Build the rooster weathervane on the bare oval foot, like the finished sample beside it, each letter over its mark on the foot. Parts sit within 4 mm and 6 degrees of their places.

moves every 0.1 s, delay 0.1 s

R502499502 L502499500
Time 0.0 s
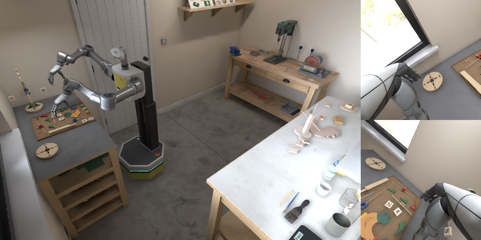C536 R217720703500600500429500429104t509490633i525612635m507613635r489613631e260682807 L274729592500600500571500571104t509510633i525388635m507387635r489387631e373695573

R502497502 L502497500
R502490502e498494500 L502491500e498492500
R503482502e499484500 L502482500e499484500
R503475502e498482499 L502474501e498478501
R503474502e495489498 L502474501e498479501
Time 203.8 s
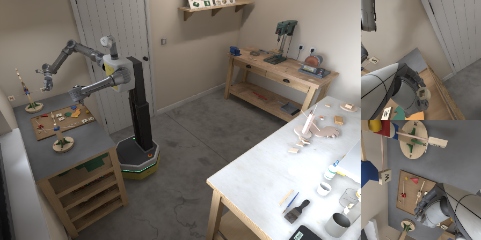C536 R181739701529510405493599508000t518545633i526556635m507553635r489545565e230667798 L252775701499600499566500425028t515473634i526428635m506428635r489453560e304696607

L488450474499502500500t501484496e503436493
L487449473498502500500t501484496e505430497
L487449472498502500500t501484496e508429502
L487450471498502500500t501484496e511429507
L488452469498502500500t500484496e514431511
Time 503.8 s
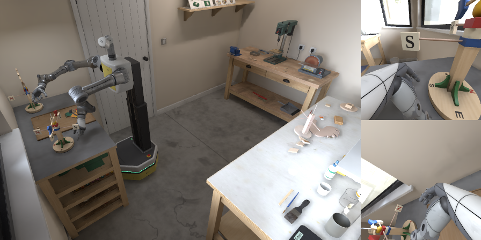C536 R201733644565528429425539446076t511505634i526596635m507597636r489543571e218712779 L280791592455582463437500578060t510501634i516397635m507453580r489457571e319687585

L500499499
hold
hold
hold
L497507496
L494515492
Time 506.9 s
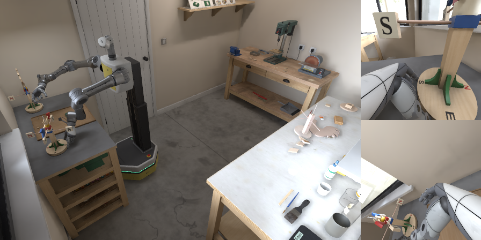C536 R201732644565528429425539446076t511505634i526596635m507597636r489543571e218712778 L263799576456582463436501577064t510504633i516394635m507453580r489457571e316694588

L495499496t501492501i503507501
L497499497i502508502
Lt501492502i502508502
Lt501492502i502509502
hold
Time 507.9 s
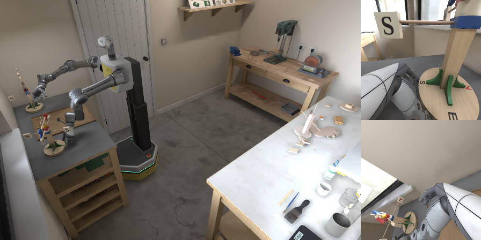C536 R201733644565527429425539446076t511505634i526596635m507597636r489543571e218712779 L261799575456582463436500577058t510500635i516399636m507453578r489457569e316694588

Lt500494500i501505501m500500497r500499497
Lt500493501i501506501m500500497
Lt500491501i501508501m500500497r500499497
Lt500492500i501507500m500500497r500499497
Lt500493500m500500497
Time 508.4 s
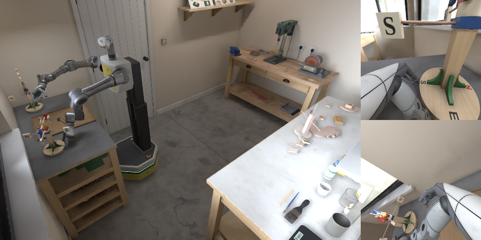C536 R201733644565528429425539446076t511505634i526596635m507597636r489543571e218712779 L261799575456582463436500577051t511496635i516404637m507453573r489455564e316694588

Lt500495500i501503500m500500497r500499497
Lt499499500i500499500m500499497
Lt499501500i500497500m500499499r500500499
Lt499502500i500496500m500500502r500501502
Lt499503500i500496500m500501504r500501503
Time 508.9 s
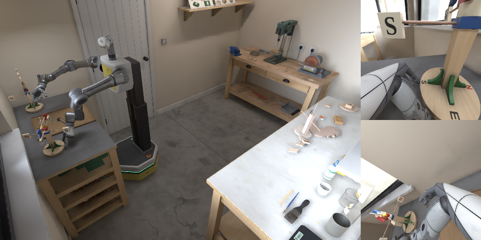C536 R201733644565528429425539446076t511505634i526596635m507597636r489543571e218712778 L261799575456582463436500577053t511496635i516401636m507452571r489455563e316694588

Lt499506499i500494499m500500507r500501506
L501500499t499507499m500500507r500501506
L500500499m500500506r500501506
Lt499504499
L500499500
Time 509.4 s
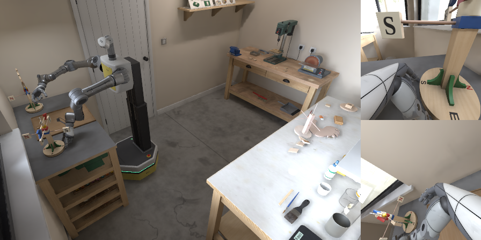C536 R201733644565527429425539446076t511505634i526596635m507597636r489543571e218712779 L260799575456582463436500577062t510503634i516396635m507453579r489456571e316694588

L500499499m500500501
Lt500499500
Lt500498500
hold
L503499501
L505499503
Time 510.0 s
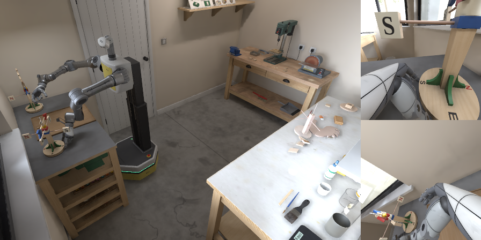C536 R201733644565528429425539446076t511505634i526596635m507597636r489543571e218712779 L260799575456582463436501577061t510502633i516396635m507453580r489456571e316694588

L507499504
L506500504
L504500502
hold
Lt500499501
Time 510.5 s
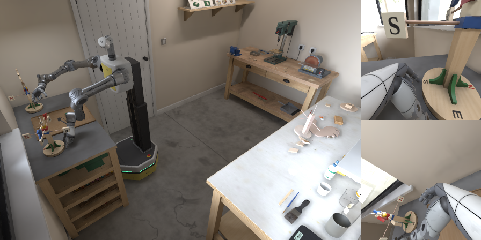C536 R201733644565528429425539446076t511505634i526596635m507597636r489543571e218712779 L262799576456582463436501577061t510502633i516396635m507453580r489456571e316694588

hold
L500499499
L498499497
L497500496
L498500497
L499500498
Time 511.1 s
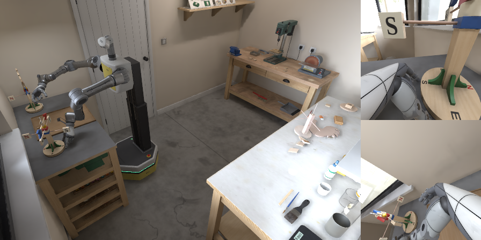C536 R201733644565528429425539446076t511505634i526596635m507597636r489543571e218712779 L261799575456582463436500577061t510502634i516396635m507453580r489456571e316694588

L499500498t500500499
L499499498
L499499498
hold
hold
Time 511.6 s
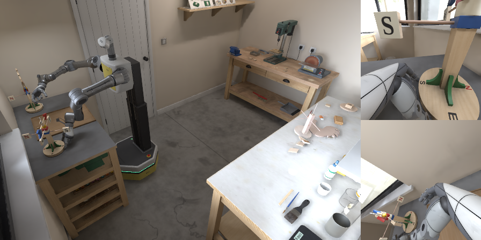C536 R201733644565527429425539446076t511505634i526596635m507597636r489543571e218712779 L260799574456582463436501577061t510502633i516396635m507453580r489456571e316694588

L501499500
L502499501
L504499502t500499501
L507499504
L507500504
hold
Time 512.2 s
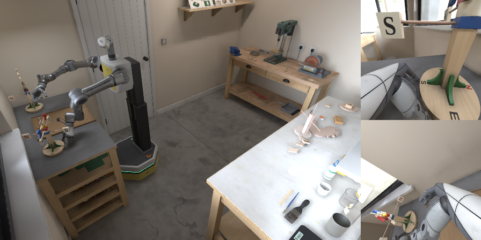C536 R201733644565527429425539446076t511505634i526596635m507597636r489543571e218712779 L261799575456582463436501577061t510501634i516396635m507453580r489456571e316694588

hold
hold
R496490506 L506491504t500501499
R490479513 L511483508t500500499i500502500
R486469519 L513476513500499501500t500497500i500505500
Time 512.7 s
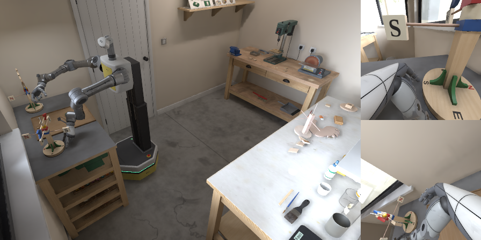C536 R199729647565527429425539446076t511505634i526596635m507597636r489543571e218709780 L263796577456582463436500577060t510501633i516397635m507453580r489456571e317691587

R485465522 L512475518501497502500t501493500i500508500
R485467520 L507480531504493504500t502490499i500510497
R488475515 L500487543506488507500t502489495i500510494
R493486508 L495494549508483509500t502490492i500510491
R498494503 L492498550509480509500t502491490i500509491
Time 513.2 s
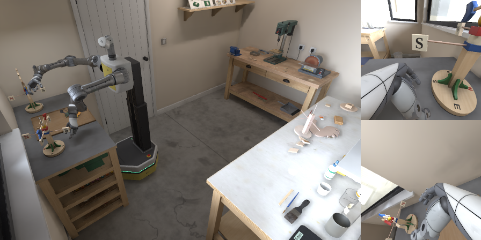C536 R191715656565528429425539446076t511505634i526596635m507597636r489543571e219702785 L265787597454580461423486562035t513485627i516415627m507453580r489456571e315687589

R501498500 L492499547511479509500t502491493i501509494
L492499546512478508500t502492497i501504498
L492500544513477507500t500499499i500503500
L491501542514476505500i500502500
L490500541515477503500t500501500
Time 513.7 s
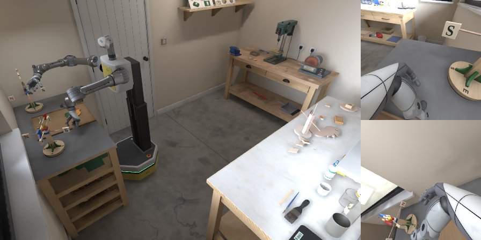C536 R192715656565528429425539446076t511505634i526596635m507597636r489543571e219702785 L260787618459582461409467526026t515480622i517422624m507453580r489456571e309694595

L490500540515477502500t500498500
L490500539515477501500t501496500
L491501538515477499500t500499499i500503499e492513513
L491501539516478497500t500496499i501506498m500500497r500500498
L490500540517479495500t500499500i500499500m499500500r500500501
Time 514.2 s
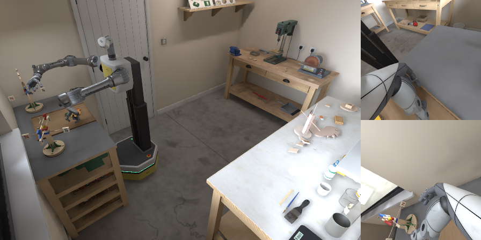C536 R191715656565528429425539446076t511505634i526596635m507597636r489543571e219702785 L255788640475592470408468478022t515477622i517425623m507453580r489456571e305701602

L489500541517480494500m500500501r500500501
L489501542516481493500
L489501543515483492500
L489501544514485492500
L491501540512488493500e489514529
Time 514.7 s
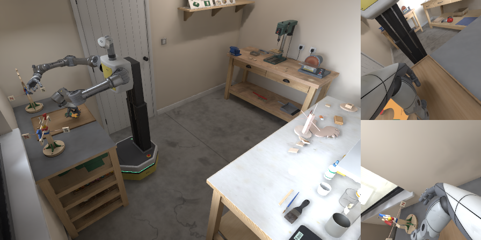C536 R191715656565528429425539446076t511505634i526596635m507597636r489543571e219702785 L250789663495600492419491442023t515476622i517422623m507453580r489456572e300711613

L493501533509492495500
L497500519
L500500506501499500500
hold
L502499499
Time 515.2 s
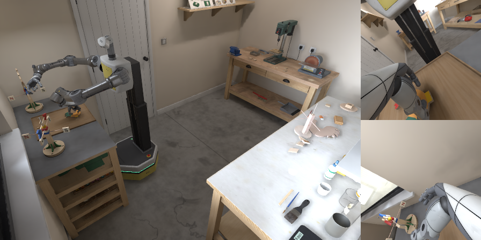C536 R191715656565528429425539446076t511505634i526596635m507597636r489543571e219702785 L248790672500600499423500436023t515476622i517422623m507453580r489456572e298713620

L502501500
L503509499
L505518499
L505520499
L503517499
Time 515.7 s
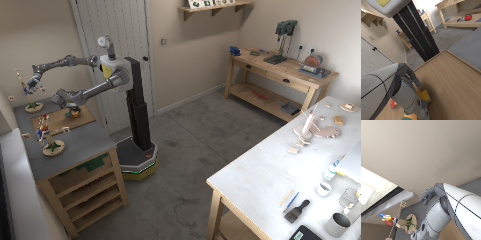C536 R191715656565528429425539446076t511505634i526596635m507597636r489543571e219702785 L249797672500600499423500436023t515476622i517422623m507453580r489456572e299717621

L502512499
L501508500500500500500
L502506501
L502504500
hold
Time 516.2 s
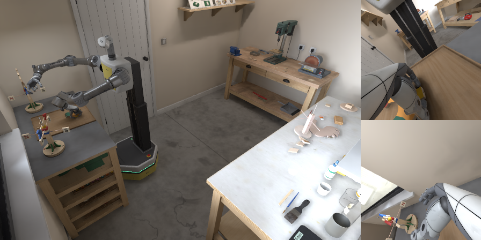C536 R191715656565528429425539446076t511505634i526596635m507597636r489543571e219702785 L249801672501600499423500436023t515476622i517422623m507453580r489456572e299721623

hold
Lt500499500i500501500
Lt501495500i501505500
hold
Lt501495500i501504500
Lt501496500i500504500
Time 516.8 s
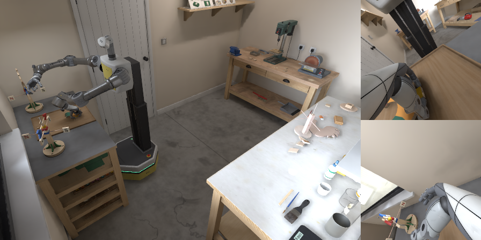C536 R191715656565528429425539446076t511505634i526596635m507597636r489543571e219702785 L249801672501600499423500436016t516472622i518427623m507453580r489456572e299721623

Lt501496500i500504500
Lt500495499i500505498m500500499r500500499
Lt501490497i502511496m500500496r500500497
Lt501484495i503516493
L502497500t501485495i503515494m500500497r500500497
L502493500t501483495i502516493m500500497r500500497
L501486500t501483495m500500497r500500497e497491499
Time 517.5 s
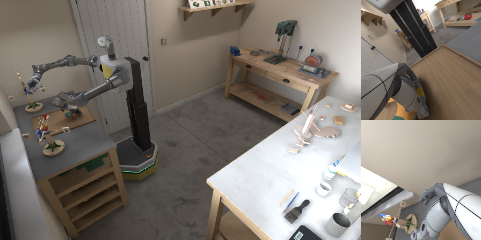C536 R191715656565527429425539446076t511505634i526596635m507597636r489543571e219702785 L249801672501600499423500436012t516470622i518429623m507453576r489456568e299720622

L501481500t501483495m500500497r500500497e497488497
L502476500t501484495m500500497r500499497e497487495
L502475500t501484495m500500497r500499497e498488495
L502484500t501484495m500500497r500499497e498493499
L502493500t501484495i503516494m500500497
